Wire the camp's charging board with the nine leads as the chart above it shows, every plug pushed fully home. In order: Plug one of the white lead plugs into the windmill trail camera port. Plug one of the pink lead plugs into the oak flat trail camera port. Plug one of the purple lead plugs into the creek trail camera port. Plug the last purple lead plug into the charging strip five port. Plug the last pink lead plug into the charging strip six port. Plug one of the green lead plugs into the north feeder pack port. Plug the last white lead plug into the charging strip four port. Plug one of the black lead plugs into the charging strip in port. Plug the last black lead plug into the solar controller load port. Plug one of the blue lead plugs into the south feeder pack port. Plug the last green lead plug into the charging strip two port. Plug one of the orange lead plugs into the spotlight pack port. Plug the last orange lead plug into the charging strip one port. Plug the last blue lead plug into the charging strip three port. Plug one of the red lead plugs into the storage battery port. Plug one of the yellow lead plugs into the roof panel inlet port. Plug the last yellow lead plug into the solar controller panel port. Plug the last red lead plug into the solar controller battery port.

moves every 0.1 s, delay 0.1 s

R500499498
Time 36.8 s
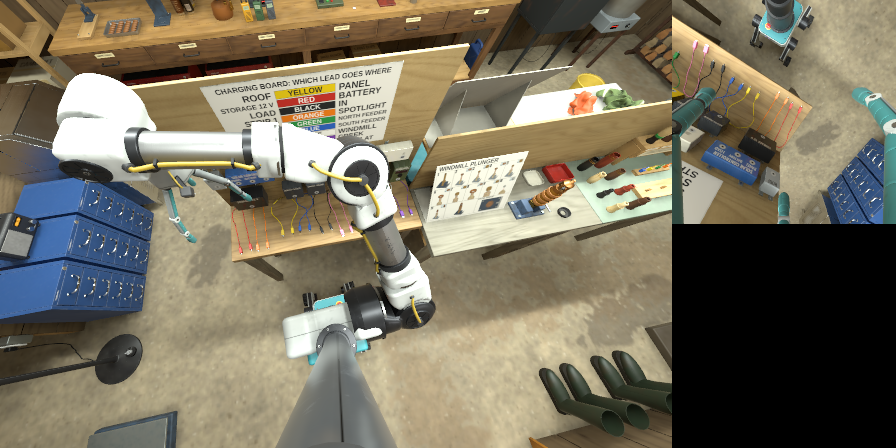C568 R419632317500600500403500476175t500404700i583548700m417548700e508579307

B497496500
B488487500
B477476500
R508497496 B469467499
B466463499
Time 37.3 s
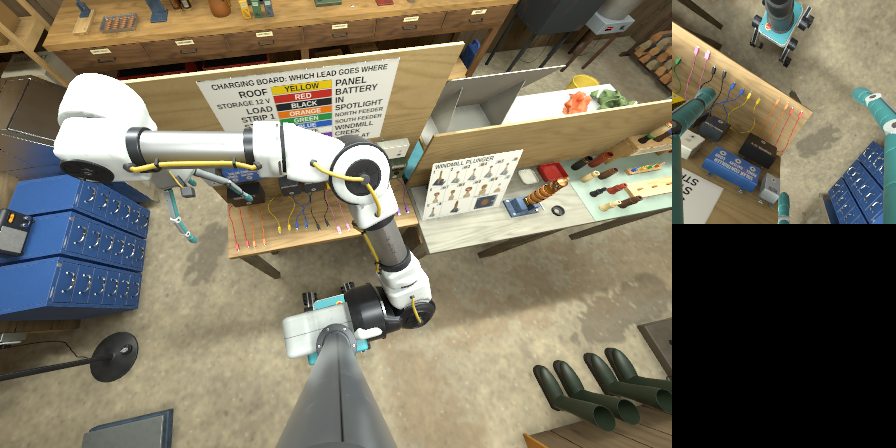C568 R422633317501600500403501476175t500404700i583548700m417548700e512579308

B468466500
B475474500
B486486499
hold
hold
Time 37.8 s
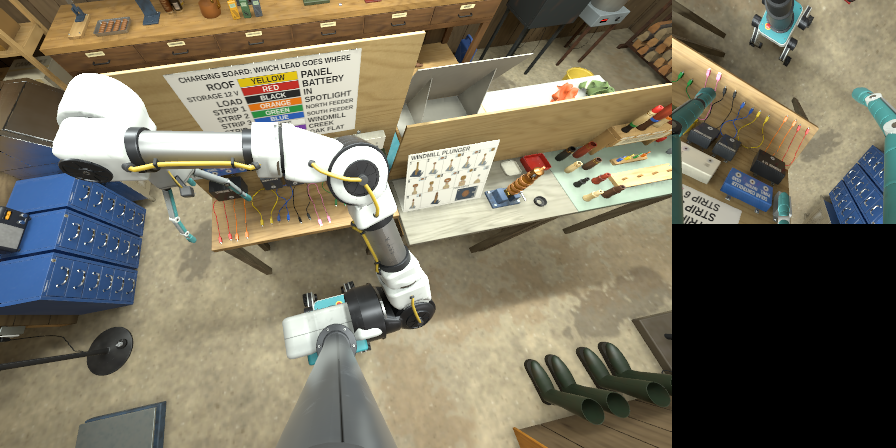C568 R417631317499600500403499476175t500404700i583548700m417548700e503579307

hold
hold
hold
hold
hold
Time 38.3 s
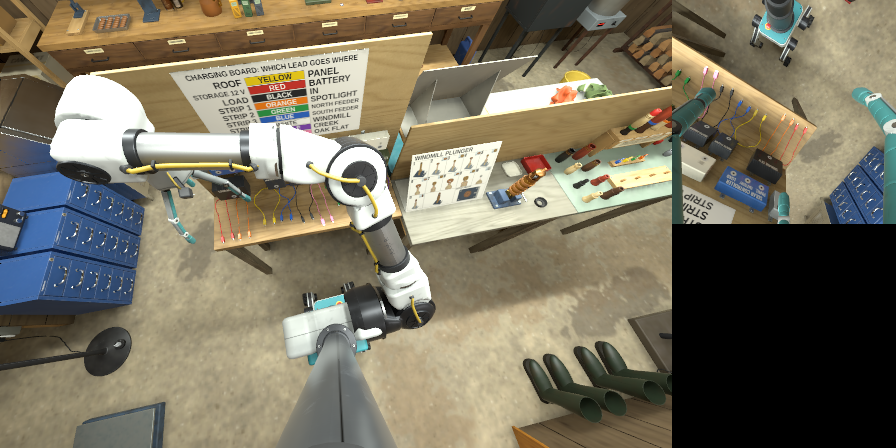C568 R419632317500600500403500476175t500404700i583548700m417548700e508580307

hold
hold
hold
hold
hold
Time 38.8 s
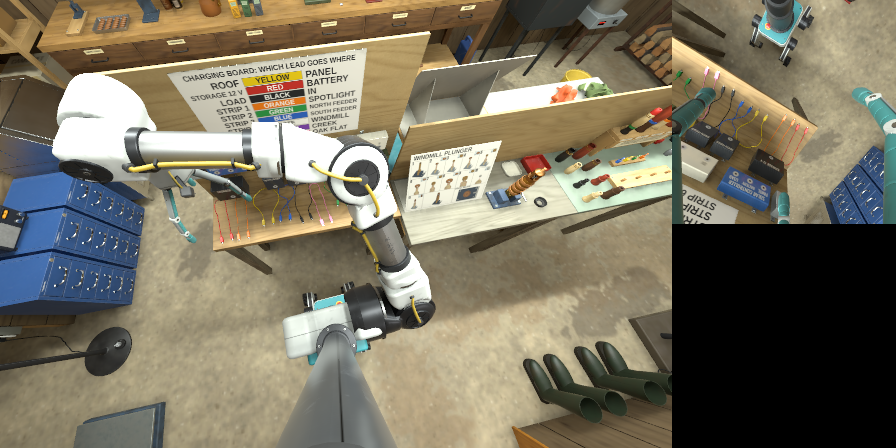C568 R419632317500600500403500476175t500404700i583548700m417548700e508579307

hold
R505502501t500503500i498499500m502499500
R511506506t500508500i493496500m507496500
R523513513501500500500t500512500i490494500m510494500
R534519520502500500500t500511500i490494500m510494500e539497520
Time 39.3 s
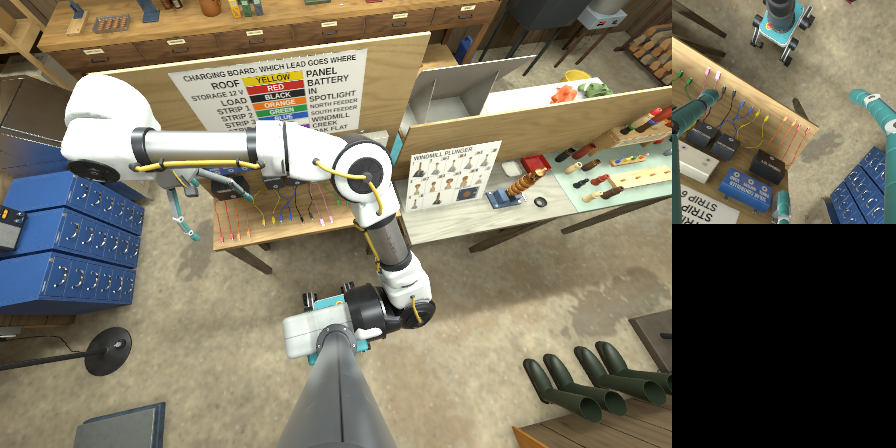C568 R422634319500600500403500476163t500412700i576544700m424544700e512579309

R545526527502500501500t500511500i491495500m510495500e551497523
R554530532503500501500t500511500i490495500m510495500e558499525
R559533534t500511500i491495500m509495500e562503525
R561535535503501500500t500511500i491494500m509494500e562506524
R561535535503501500500t500511500i491494500m509494500e561509522
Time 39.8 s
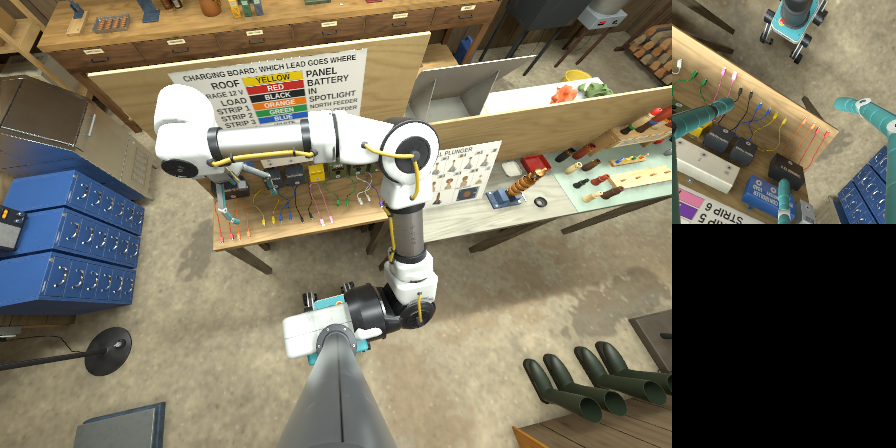C568 R440644331499600503403499476131t500429700i563536700m438536700e529578317

R560535535503501500500t500511500i490494500m510494500e560512519
R560535535503500500500t500511500i490495500m510495500e559515517
R559536535503500500500t500511500i490495500m510494500e558518514
R559536535503500500500t500511500i490494500m510494500e558520512
R559535535503500500500t500512500i490494500m510494500e557522510
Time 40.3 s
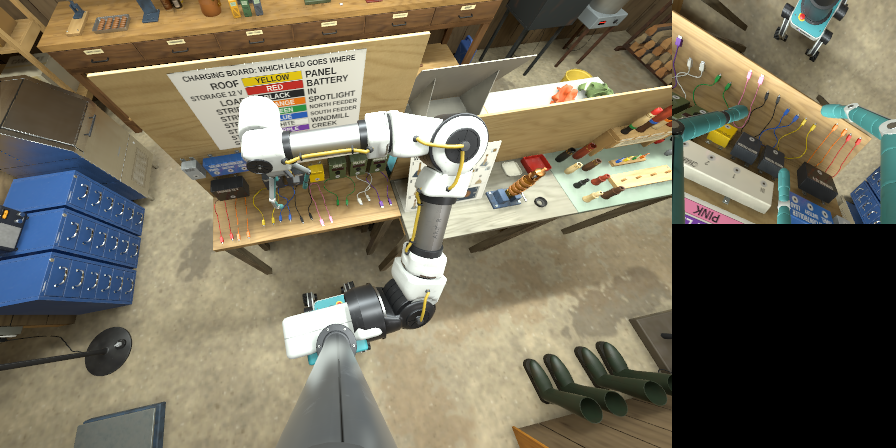C568 R464659346498600507403500477096t500447700i547528700m453527700e553583324

R559535535503500500500t500512500i490494500m510494500e556524508
R559536535503501500500t500512500i490494500m510494500e555526506
R557539534504501500500t500512500i489494500m511494500e553528505
R554542532504501500500t500512500i489494500m511494500e550530504
R548548528504500500500t500513500i489494500m511494500e545531503
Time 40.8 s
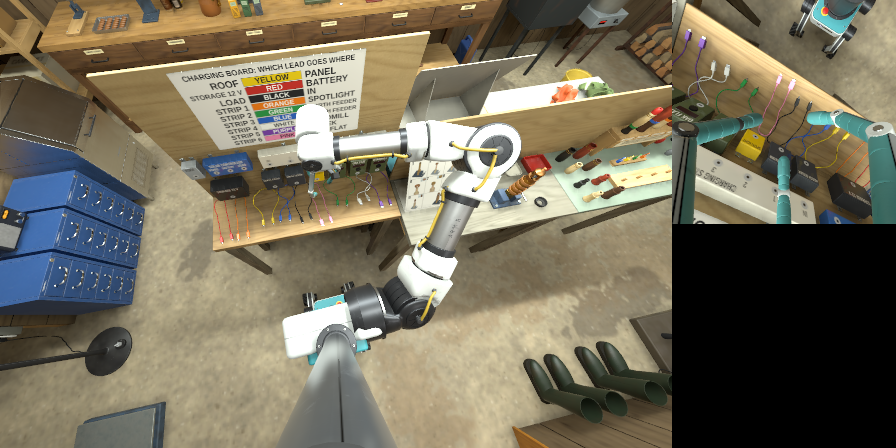C568 R489676362497599512402500478054t500468700i530517700m471517700e579595327

R543555524505500500500t500513500i489494500m511494500e540533504
R537561520506500501500t500511500i489494500m511494500e536534504
R533566518506501501500t500506500i495497500m505497500e532536506
R531569516506501501500i495497500m505497500e529538506
R529569515506501501500t500506498i493496498m507496498e530547508
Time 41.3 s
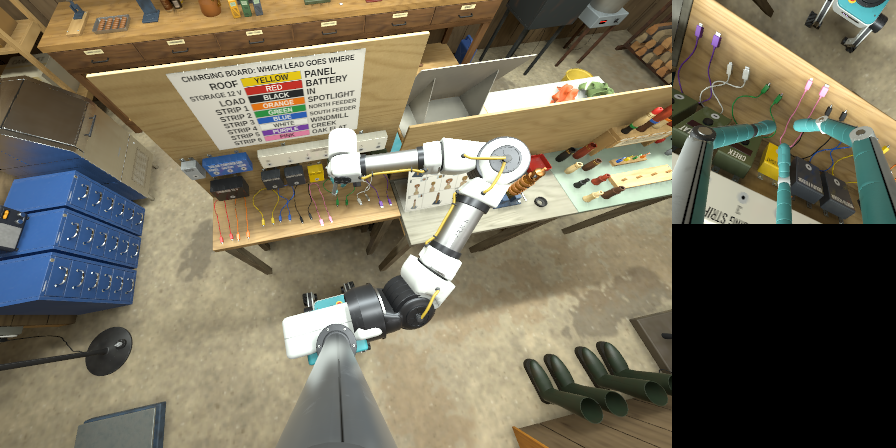C568 R504697371496598518402500479025t500483700i517510700m483510700e590605329

R527565513506500501500t500501500i498498500m502499500e530552507
R524557511505500501500t500499500e528555506
R518544509504500501500i502501501e524549503
R513531506503501501500e517537501
R507517503
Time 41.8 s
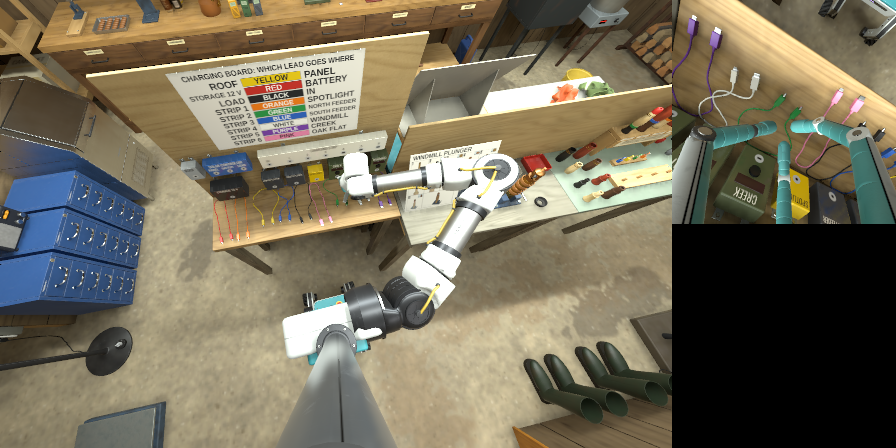C568 R513721377495597524402500479021t500483699i514508700m486508700e600624332

R503508501502500500500
hold
hold
hold
hold
hold
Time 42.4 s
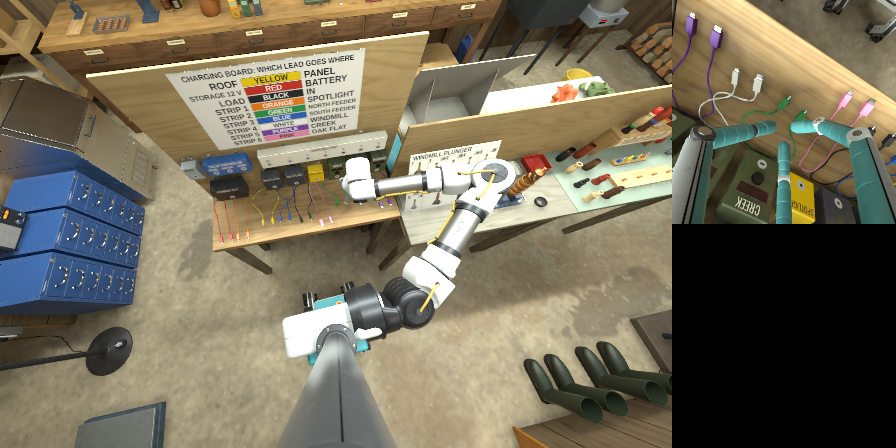C568 R515724378495597525402500479021t500483699i514508700m486508700e602629332

hold
R499498498
R498497498
hold
hold
R499498498
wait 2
R503502502498506501500
R508505506495513502500
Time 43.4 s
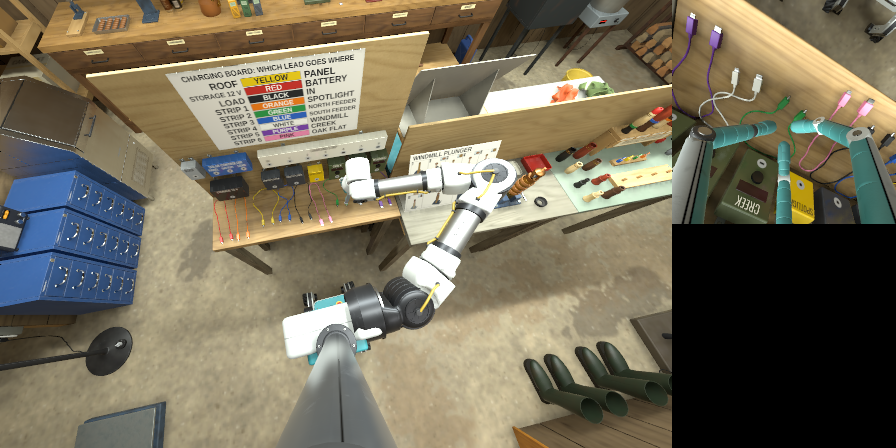C568 R515724378495597525402500479021t500483699i514508700m486509700e602629332

R516511514491525503500
R523517520487537503500
R531523527483549502500e492507508
R536529532481558501500e486511513
R540534535481563497500e480513517
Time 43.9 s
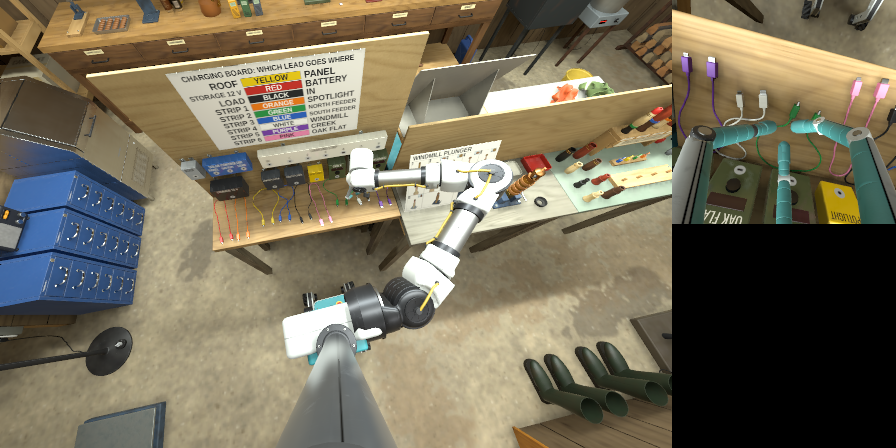C568 R522729383499599514401496516021t500483699i514508700m486509700e601631334

R540539535482564494500e474518521
R537540531484559492500e470521523
R532539527487551491500e469522522
R524532520491538492500
R516523513495526493500
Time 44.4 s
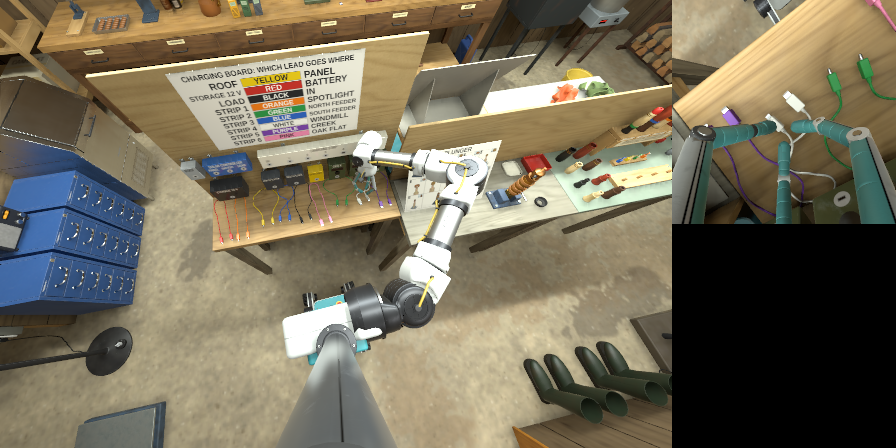C568 R538745395505599486446515583021t500483699i514508700m486509700e591637341

R508513506497515495500
hold
R501501500500503499500
hold
R500499499
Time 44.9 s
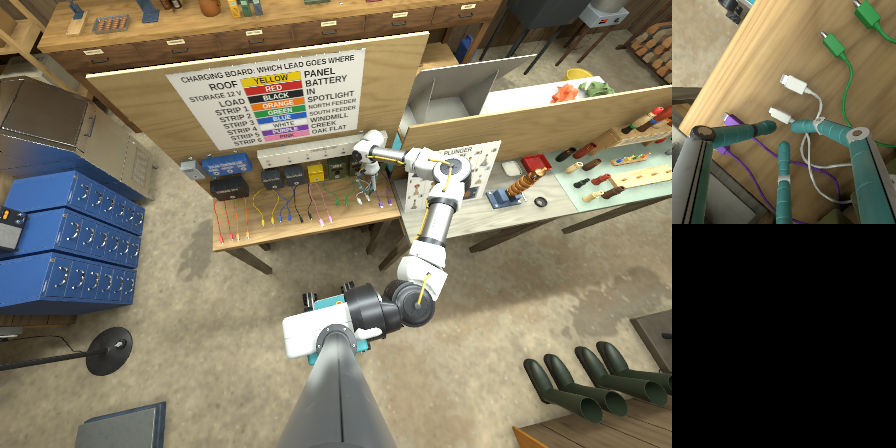C568 R542751398507597479468522592021t500483699i514508700m486509700e586641344

hold
R498500497500499500500
R496505491498494499500
R494511485497489498500
R494515486497489498500
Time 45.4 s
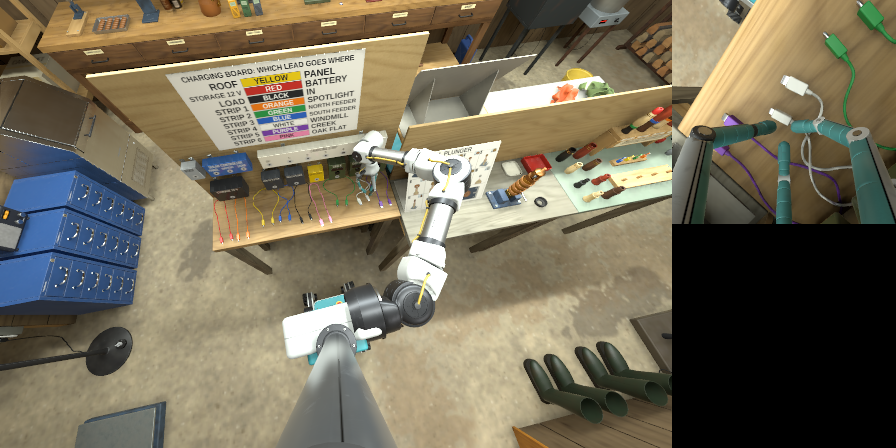C568 R542753396509597478464524590021t500483699i514508700m486509700e585642345

R496516490498493499500t500503500i497498500m503498500
R498512495t500502499i497498499m503498499
R499508497t500505499i493496498m507496498
Rt500503500i498499500m502499500
Rt500503500i495498499m505498499
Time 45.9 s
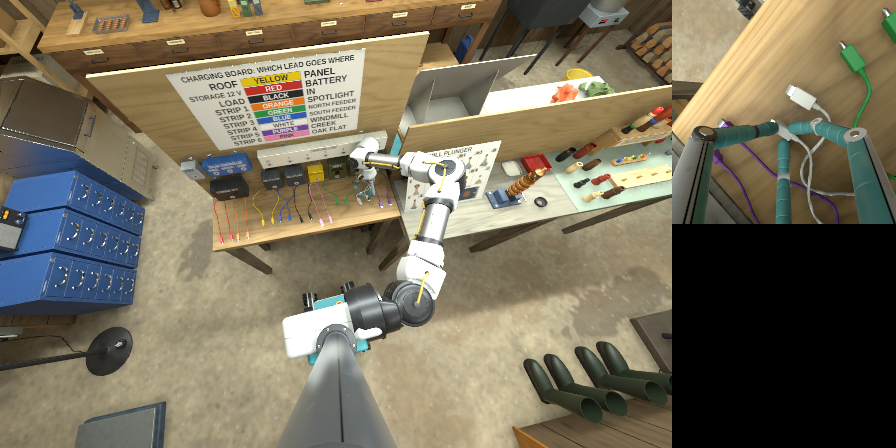C568 R541758394511597477459526587013t500487699i511506699m489506699e584645346

Rt500503499i495498498m506498498
hold
R499501493499500500500
R499501487498500499500t500501500
R498501476496500498500e507509498
R498501467494500497500
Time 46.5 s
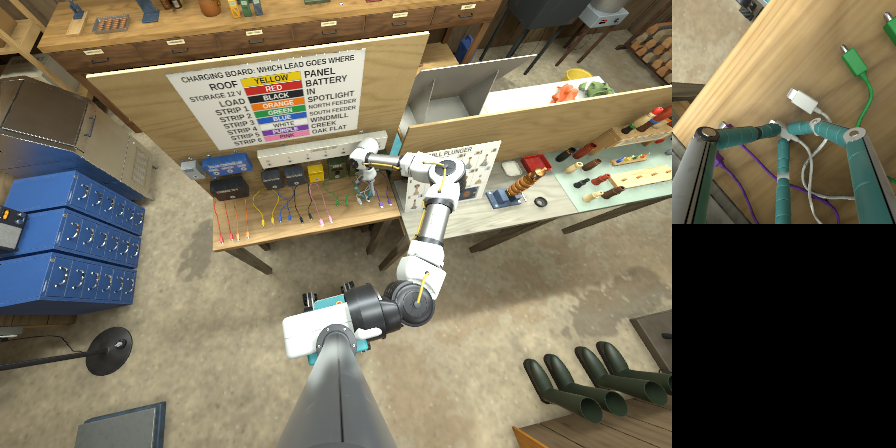C568 R541758392512596476459527587010t500489698i510505698m489505699e584645346

R497502459493500497500
R497502454492500496500
R497502453491500496500
R497502455491500496500
R498502463493500497500
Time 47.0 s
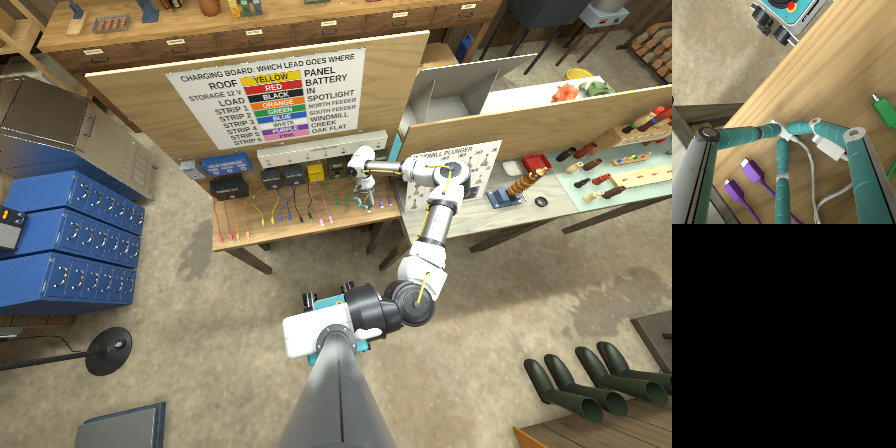C568 R540757376516593467460537584010t500490698i510504698m489505698e587646344

R498502471494501498500e501499499
R499501481t500498500i498501500m503500499
Rt500495501i501503501m499502500
R499500494499500499500t500494501i504504501m497504501
Rt500495501i504504501m497504501
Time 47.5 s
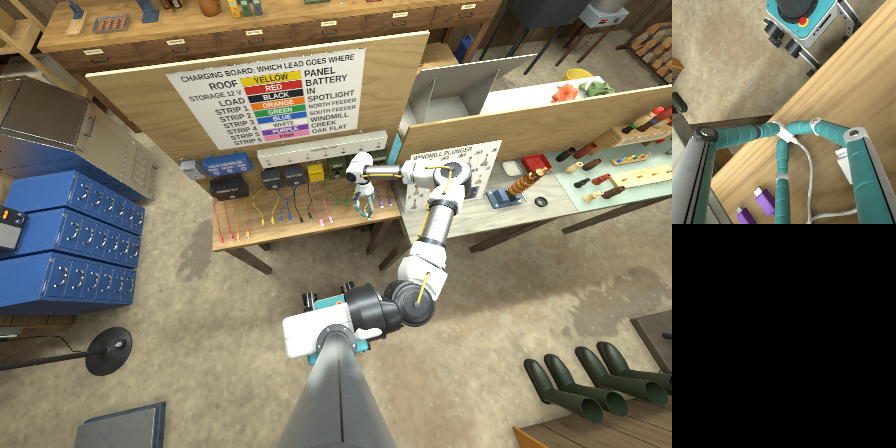C568 R540758367518590461461543582016t500485699i512506699m487506699e588645344

R499499498t500497501m498503501
hold
hold
R500499500499500499500
R499499503491500496500
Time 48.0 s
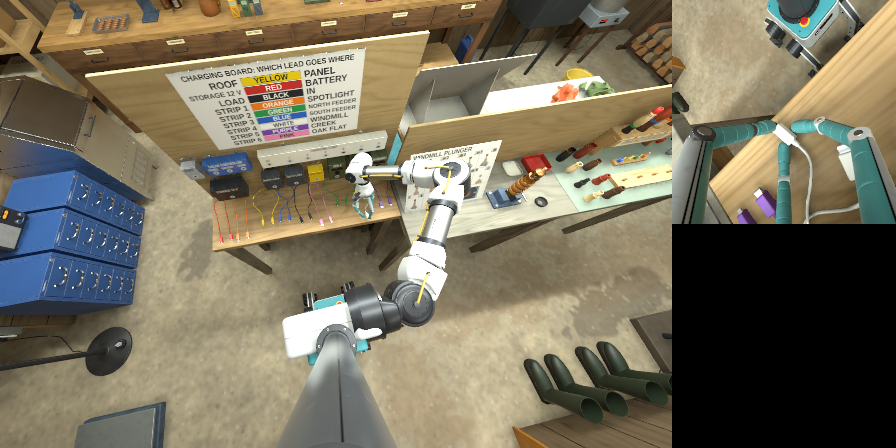C568 R540758367519590461461543582022t500482700i515508699m485509700e587645344

R498500505484500492500
R496500504484500493500
R496499502
hold
hold
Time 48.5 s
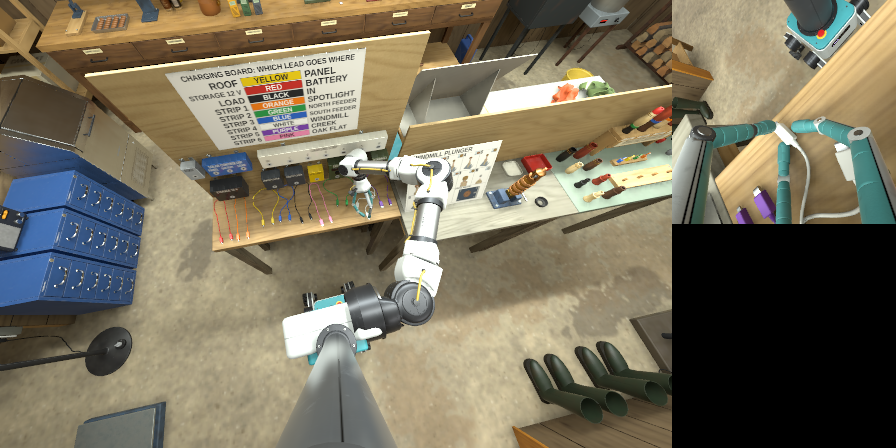C568 R540758367525582448465558574022t500482700i515509699m485509700e577650348

hold
hold
R499501501500505499500t500502500i499500500m501499500
R500502503500509499500t500501500
R500502503500509499500
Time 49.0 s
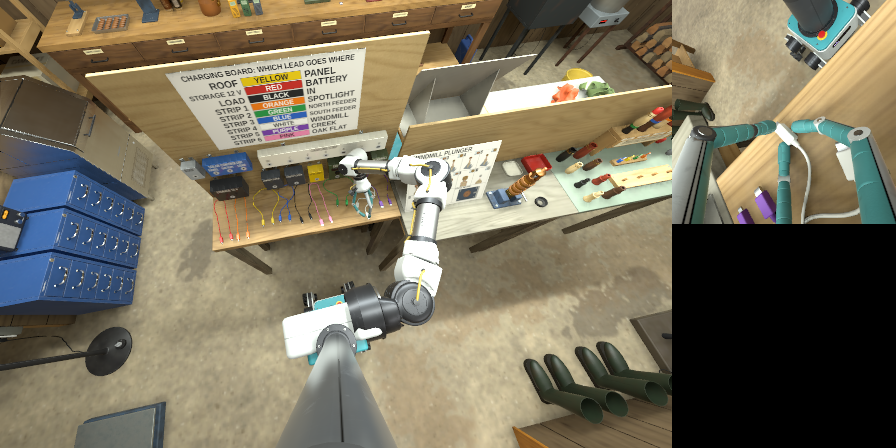C568 R540758368524581447467558574021t500483700i515509699m485509700e576650349

hold
Ri500501500
R499500499m499502500
Ri500502501
Rt500502499i499501500m501501500
Rt500507498i493498498m508497498
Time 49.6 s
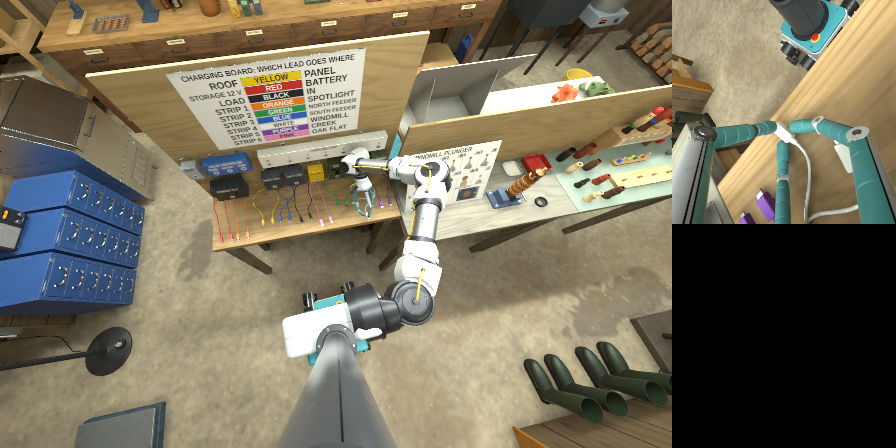C568 R540758369521581445472559576019t500483700i514506699m486506699e576651349

Rt500513496i485493495m516493495
Rt500518493i478488490m523488490
Ri478489490
Rm522490490
R499499499t500511496
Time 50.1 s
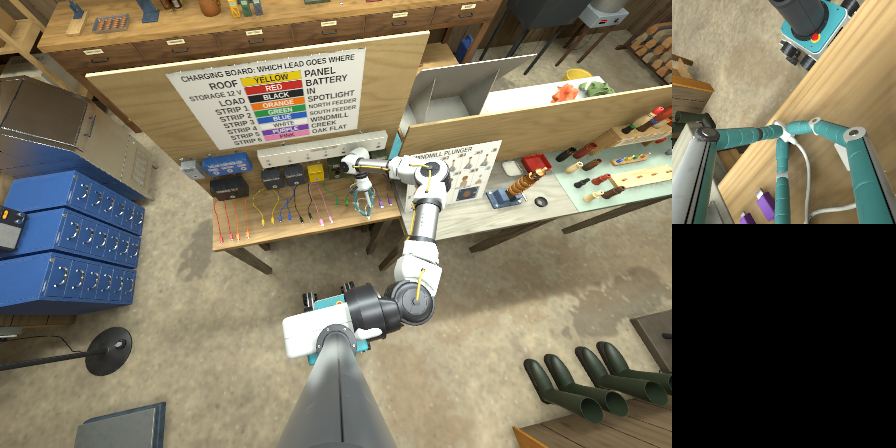C568 R540758369521581445472559576007t500492696i510504698m490504698e576651349

R499497499t500510497i478491490m523491490
R499495499
R500492499
R500490499t500508498i477492490m524491490
R500489498
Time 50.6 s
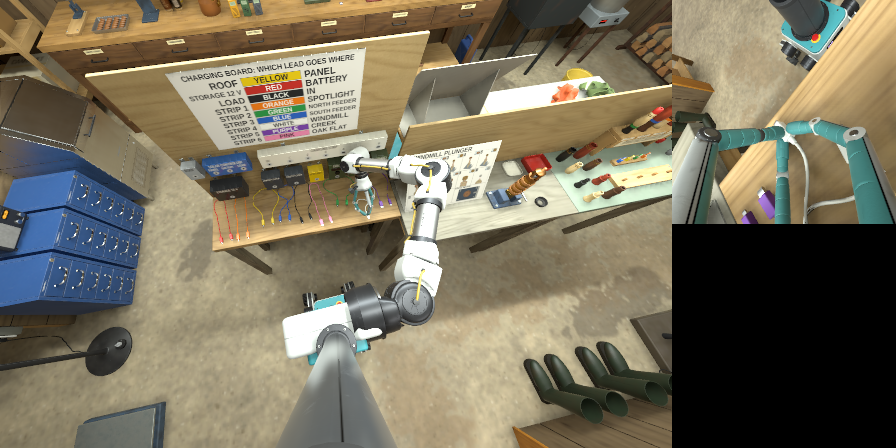C568 R540757369521581445472559576005t500494696i510504698m490504698e577651349

R499490498
R499492498t500506498i476492490m525492489
R499493499
Ri475493489m525493489
R499496499
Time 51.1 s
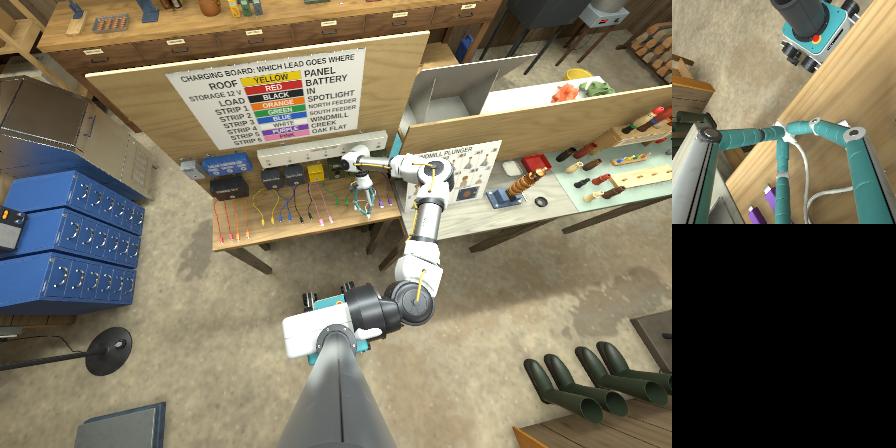C568 R540754369521581445472559576005t500495696i510504698m490504698e578649348

hold
Ri474494489m526493488
hold
Rt500505499
Rt500504499m526494489
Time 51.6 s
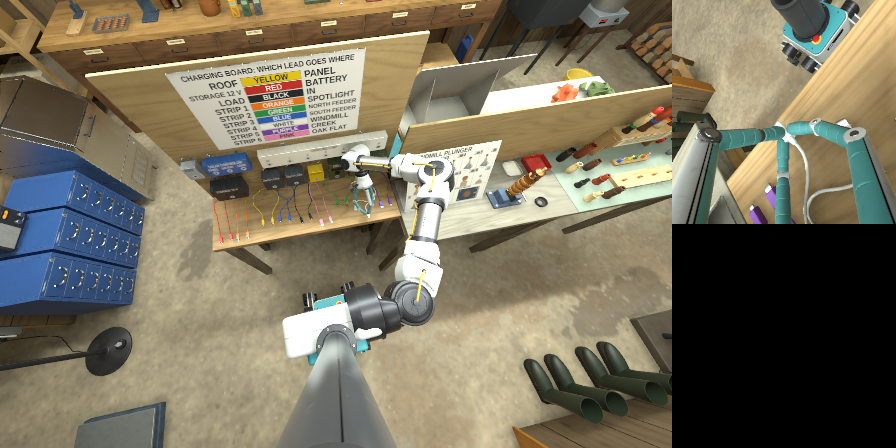C568 R540754369521581445472559576005t500495696i510505698m490504698e578649348

Ri475494490
R500496500501497502500
R501493502502493505500
R503486505504485510500t500503499i473494489e515490493
R506478509506476516500m527494488e524484489
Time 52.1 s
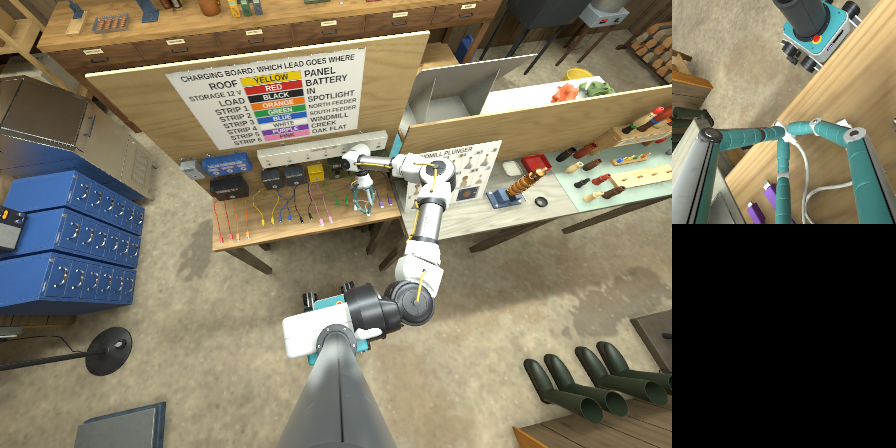C568 R540753369520582447467557575005t500495696i510505698m490505698e579648348

R509471514509465521500i473495489
R511467518513456525500t500502500i474495490m526495489
R512469521515448525500
R512473523517444523500i474495489e548490470
R511479524519441519500i473495488m527495488e547495468
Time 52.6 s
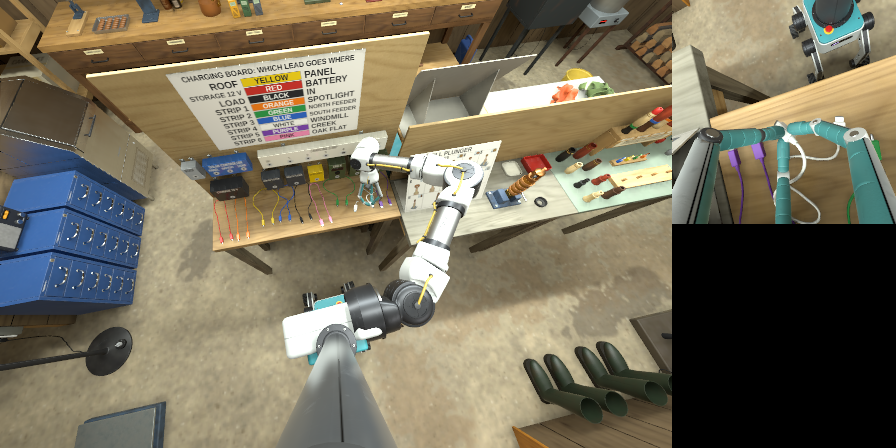C568 R544743378516594470418529550006t500495697i510505698m490505698e593642341

R511486524521440516500e545500467
R511492524522439511500t500501500
R511496524524439507500i474495489m527496488
R510499524525439502500
R510501523527440498500
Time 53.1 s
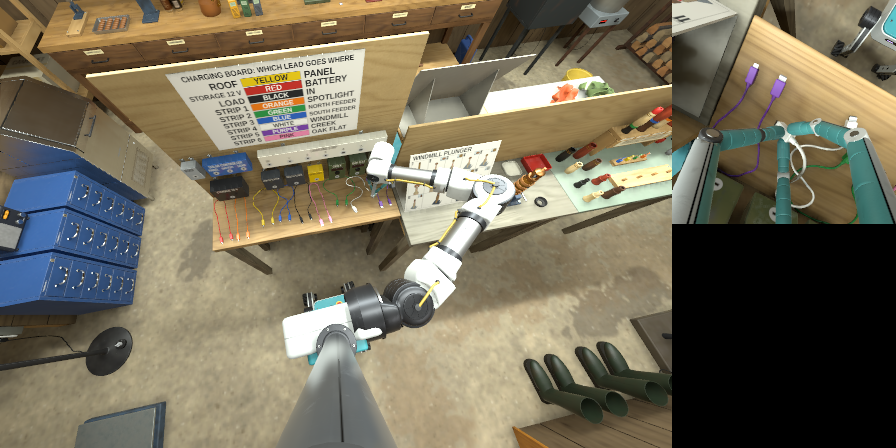C568 R548740393505599514406509468006t500494697i510505698m490505698e613644326

R511502523528441493500i473496489e535518463
R511503523530442488500t500501500e532522464
R511504522531444484500e528524465
R510505522532446480500t500500501
R510505520531451478500e521525468
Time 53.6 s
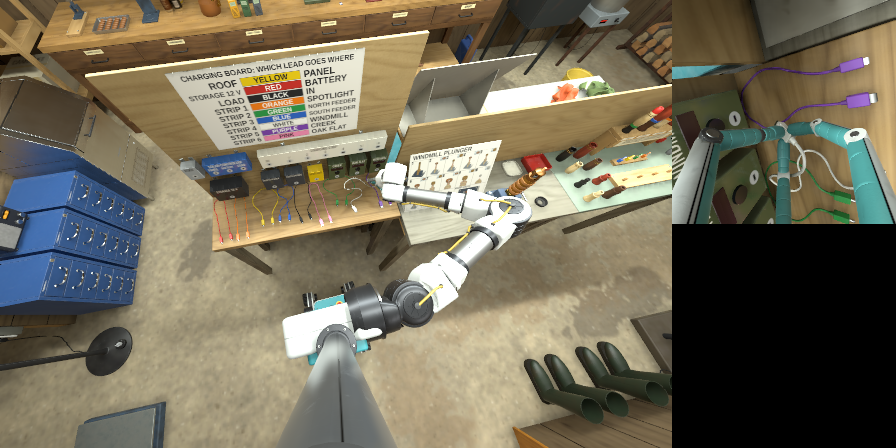C568 R552740404495588547452539422006t500495697i510506698m490505698e622649315

R509505518530458477500e517524472
R508505514525467479500e513518478
R506503510519476484500e507511487
R503502505513484489500
R501500502
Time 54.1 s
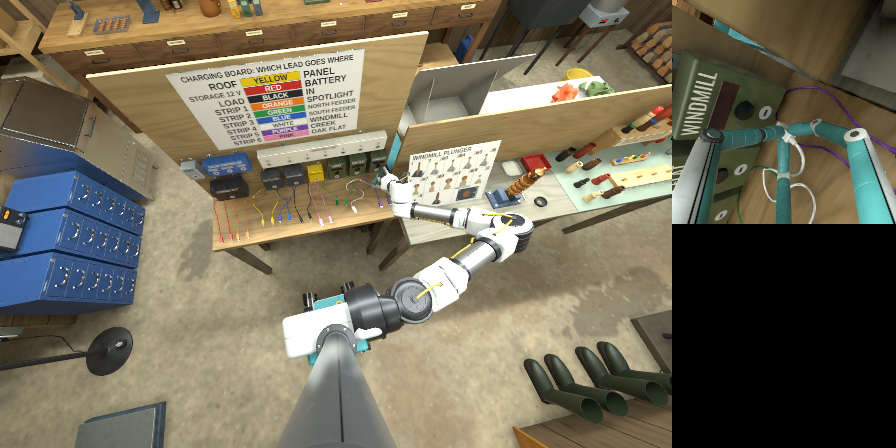C568 R555742413486569571509572432006t500494697i510506698m490505698e628658306

hold
hold
hold
hold
R500497506499497499500
R500495511498495499500
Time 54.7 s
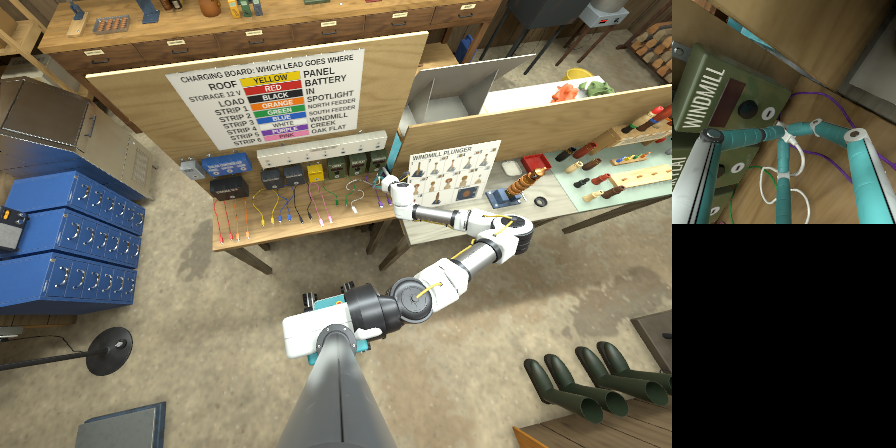C568 R555742413485567573513574434006t500494697i510506698m490505698e629658305

R500495514
R498496512
R498498509500499499500
R497500506
R497502504
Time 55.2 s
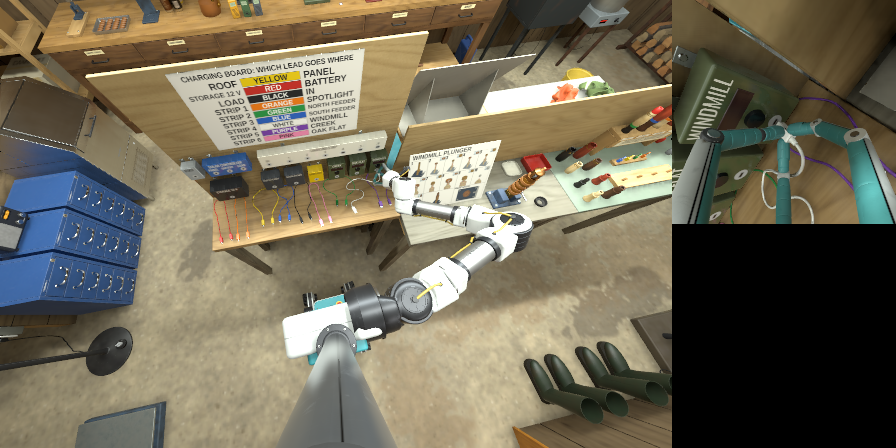C568 R555741418483569571516573433006t500494697i510506698m490505698e627658307

R497502503
R497501503i474494489
R498499504
R498498505
R498498506
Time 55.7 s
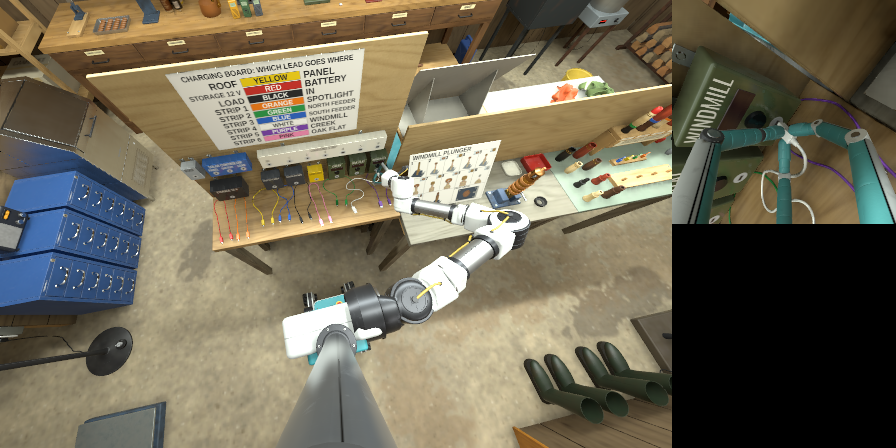C568 R554742420483569571517573433007t500495697i510507698m490507698e626658310

hold
Rm527493489
hold
hold
R498497504t500505498i465486483m537487482
